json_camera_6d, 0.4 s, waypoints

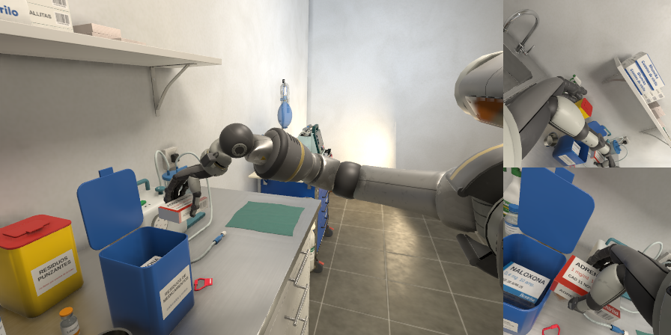R -160 90 643, -22 97 10, -87 -25 43, 56, tips 13 5 105, 18 73 105, 3 74 105, -11 74 102, -23 75 91. L -150 -85 119, -11 -23 97, 95 -31 3, 81, tips 13 10 103, 18 -89 104, 3 -89 105, -11 -90 102, -24 -88 86. Camera 459, -3 -96 -26
{"right": {"position": [-0.160, 0.090, 0.643], "rotation": [-0.439, -0.007, -0.899, -0.870, -0.245, 0.427], "gripper": 0.056, "thumb": [0.013, 0.005, 0.105], "index": [0.018, 0.073, 0.105], "middle": [0.003, 0.074, 0.105], "ring": [-0.011, 0.074, 0.102], "little": [-0.023, 0.075, 0.091]}, "left": {"position": [-0.150, -0.085, 0.119], "rotation": [-0.292, -0.922, -0.254, 0.950, -0.310, 0.031], "gripper": 0.081, "thumb": [0.013, 0.010, 0.103], "index": [0.018, -0.089, 0.104], "middle": [0.003, -0.089, 0.105], "ring": [-0.011, -0.090, 0.102], "little": [-0.024, -0.088, 0.086]}}

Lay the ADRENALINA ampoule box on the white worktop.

{"right": {"position": [-0.104, 0.110, 0.712], "rotation": [-0.467, -0.009, -0.884, -0.855, -0.249, 0.454], "gripper": 0.041, "thumb": [0.011, 0.016, 0.105], "index": [0.018, 0.068, 0.105], "middle": [0.003, 0.072, 0.105], "ring": [-0.010, 0.073, 0.102], "little": [-0.023, 0.074, 0.092]}, "left": {"position": [-0.149, -0.085, 0.119], "rotation": [-0.292, -0.922, -0.254, 0.950, -0.310, 0.031], "gripper": 0.081, "thumb": [0.013, 0.010, 0.103], "index": [0.018, -0.089, 0.104], "middle": [0.003, -0.089, 0.105], "ring": [-0.011, -0.090, 0.102], "little": [-0.024, -0.088, 0.086]}}
